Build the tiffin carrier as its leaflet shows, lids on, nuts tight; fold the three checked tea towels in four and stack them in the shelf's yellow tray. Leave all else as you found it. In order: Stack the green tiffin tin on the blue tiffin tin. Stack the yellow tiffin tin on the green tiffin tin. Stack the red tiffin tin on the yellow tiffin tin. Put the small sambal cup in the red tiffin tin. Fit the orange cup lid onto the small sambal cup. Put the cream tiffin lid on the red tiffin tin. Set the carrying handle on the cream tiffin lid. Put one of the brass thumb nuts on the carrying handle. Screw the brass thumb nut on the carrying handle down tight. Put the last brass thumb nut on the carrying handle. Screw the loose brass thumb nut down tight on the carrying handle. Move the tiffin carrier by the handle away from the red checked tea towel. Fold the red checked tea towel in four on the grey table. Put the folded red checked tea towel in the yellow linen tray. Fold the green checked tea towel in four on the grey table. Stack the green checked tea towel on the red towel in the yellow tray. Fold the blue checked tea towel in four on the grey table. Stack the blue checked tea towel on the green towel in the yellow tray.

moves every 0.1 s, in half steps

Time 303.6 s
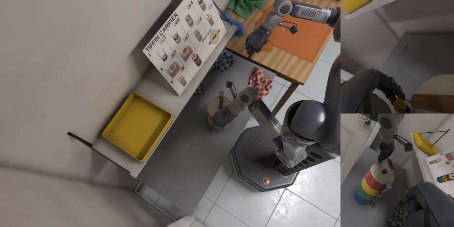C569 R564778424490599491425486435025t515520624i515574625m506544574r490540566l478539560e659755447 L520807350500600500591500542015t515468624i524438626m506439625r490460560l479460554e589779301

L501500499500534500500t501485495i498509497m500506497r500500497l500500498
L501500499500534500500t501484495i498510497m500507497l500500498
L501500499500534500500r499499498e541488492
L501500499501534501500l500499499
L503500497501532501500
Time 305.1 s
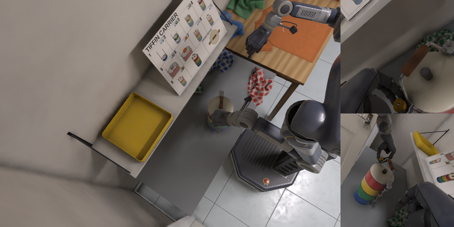C569 R564778424490599491425486435025t515520624i515574625m506544574r490540566l478539560e659755447 L520807349500600500590500456015t514468624i525439626m506439625r490457556l478458551e606773294

hold
Lt502488496i498507497m500505498
Lt500496499i499502499m500502499
Lt500501500i500499500m500499500
Lt500502500i500498500m500498500
Lt500503500i500497500m500497500
Lt500504500i500496500m500496500
Lt500503500m500496500
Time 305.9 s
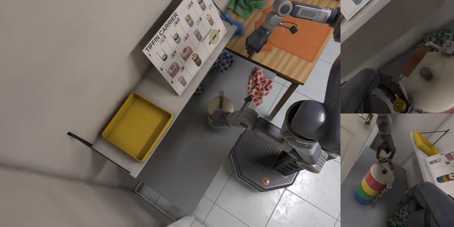C569 R564778424490599491425486435025t515520624i515574625m506544574r490540566l478539560e659755447 L520807350500600500590500456022t514472624i524435626m506435625r490457556l478458551e606773294

hold
L500500497500498500500t501501500i500498500m500499500r500502504l500500503
L500498497500486500500r500501503l500501503
L500498497500472500500i499499500r500502507l501502506
L501498499501468501500r500501504l500501504
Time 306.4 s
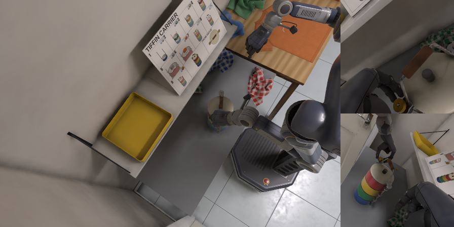C569 R564778424490599491425486435025t515520624i515574625m506544574r490540566l478539560e659755447 L520807350500600500594500466027t514474624i524432626m506433625r490458560l478460554e606773294

L501498499500466500500m501500501r500500504l500500503
L500498497500466500500r500500502l500500502
L500500497500466500500r500500502
L501500499500468500500
L500498497500468500500r500500502l500500501
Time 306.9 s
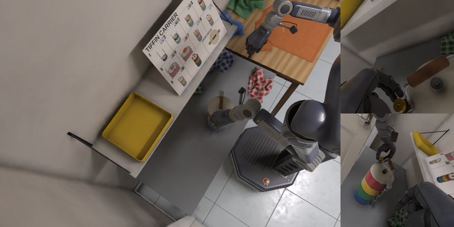C569 R564778424490599491425486435025t515520624i515574625m506544574r490540566l478539560e659755447 L520807350500600500600500497027t515474624i524432626m507432626r490459564l478460558e603774296

L500498497500466500500r500501501
L501500499500466500500r500501501
L501500499500466500500l501501501
L500500497500468500500
L500500497500468500500
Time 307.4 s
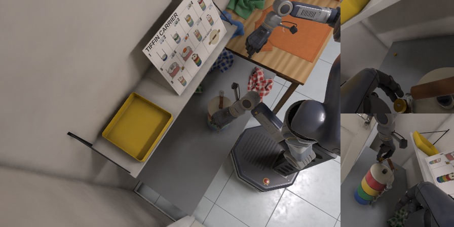C569 R564778424490599491425486435025t515520624i515574625m506544574r490540566l478539560e659755447 L520807350500600500596500529027t515474624i524432626m507432626r490460566l479461560e595777299

L500500497500466500500
L501498499500466500500
L501500499500468500500
L501500499501468499500
L500500497501470499500
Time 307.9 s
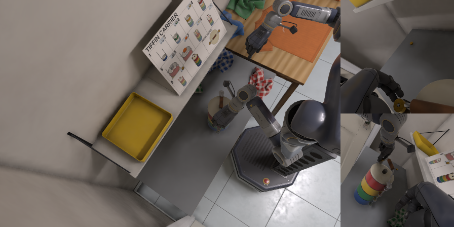C569 R564778424490599491425486435025t515520624i515574625m506544574r490540566l478539560e659755447 L520807350500600500582500558027t515474624i524432626m507432626r490460566l479461560e584780303

L500498497500482500500
hold
hold
L503500497500500500500t500497501i500505500m500505500
Lt500491501i500506500m500506500
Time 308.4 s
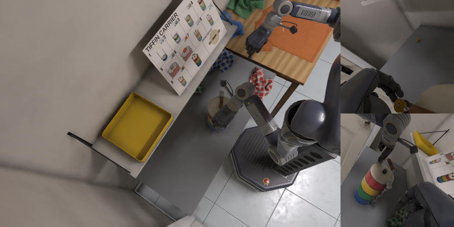C569 R564778424490599491425486435025t515520624i515574625m506544574r490540566l478539560e660755447 L520807350500600500577500564027t515474624i524432626m507433626r490460566l479461560e581780304

Lt500495500i500506499m500506499
Lt500494500i500506500m500505500
Lt501495498i500503499m500503499
Lt502488496i499506498m499506497r500500498l500500498
Lt502481494i498508497m499508496r500500497
Lt502481494l501500497
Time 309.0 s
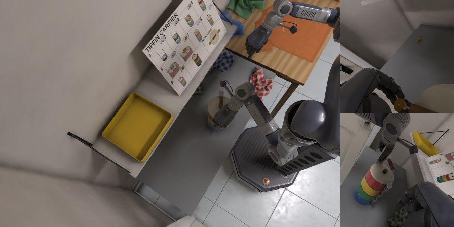C569 R564778424490599491425486435025t515520624i515574625m506544574r490540566l478539560e659755447 L520807350500600500577500564016t514468624i523438625m506439625r490460564l479461558e581780304

L500498497500502500500i499509497r500500497l501499497
L500498497500514500500r500500497
L500500497500526500500r500500497l500500498
L500500497500532500500r500500497l500500498
L501498499500534500500
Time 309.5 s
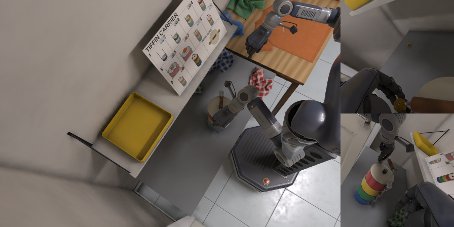C569 R564778424490599491425486435025t515520624i515574625m506544574r490540566l478539560e659755447 L520807350500600500588500548015t514468624i524438625m506439625r491460560l479460554e587779302

L501498499500534500500t503482494r500499497l500499498
L501500499501534501500
L501500499501534501500
L501498499500532500500r499499499l500499498
L501498499500532500500
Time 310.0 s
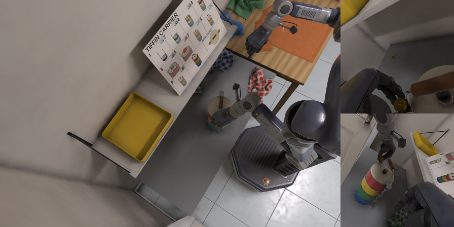C569 R564778424490599491425486435025t515520624i515574625m506544574r490540566l478539560e659755447 L520807350500600499598500518015t515468624i524437625m506439625r490459557l479459552e597777298

L501500499500534500500
L501500499501534499500i498510497r500499499
L501500499503534500500
L501500499501534501500
L503500500500532500500
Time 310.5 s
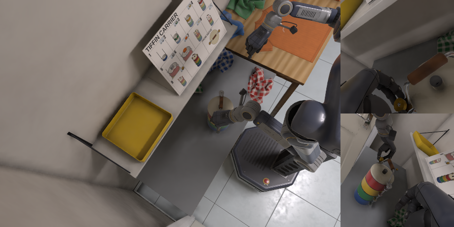C569 R564778424490599491425486435025t515520624i515574625m506544574r490540566l478539560e659755447 L520807349500600500599500485015t515468624i524437625m506439625r490458556l478459551e604774296

L503500500500532500500
L503500497500534500500
L503500497500534500500t501483494r500499499
L503500500500532500500
L503500500500520500500
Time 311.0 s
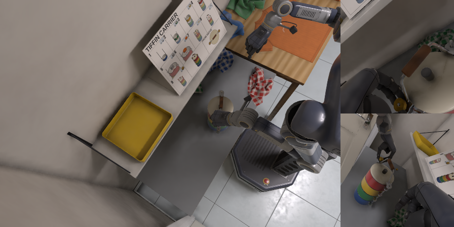C569 R564778424490599491425486435025t515520624i515574625m506544574r490540566l478539560e659755447 L520807349500600500590500457015t514468624i524437625m506439625r490457556l478459551e606773294

hold
hold
Lt501487496i499508498m500506498
Lt500496499i500503499m500502499
Lt500501500i500499500m500499500
Lt500502500i500498500m500498500
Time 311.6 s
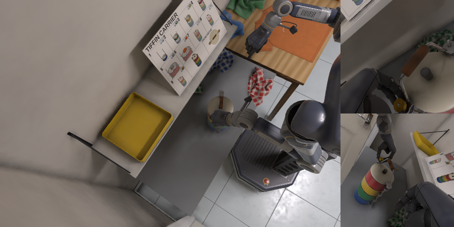C569 R564778424490599491425486435025t515520624i515574625m506544574r490540566l478539560e659755447 L520807350500600500590500456017t514469624i524437625m506438625r490457556l478459551e606773294

Lt500503500i500496500m500497500
Lt500504500i500496500m500496500
Lm500496500
Lr500500501
Lt501501500r500501502l501502503
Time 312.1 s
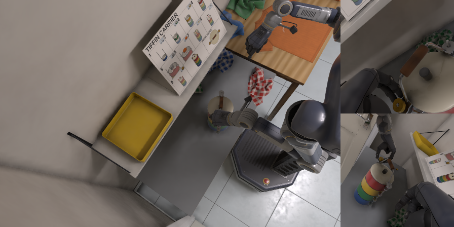C569 R564778424490599491425486435025t515520624i515574625m506544574r490540566l478539560e659755447 L520807350500600500590500456027t514474624i524432626m506433625r490457556l478459551e606773294

Lr500502506l500502505
L502498496500498500500r500501504l500501504
L502498496500486500500r500501506l500500502
L501500499500472500500r500501505l500500502
L501500499500466500500
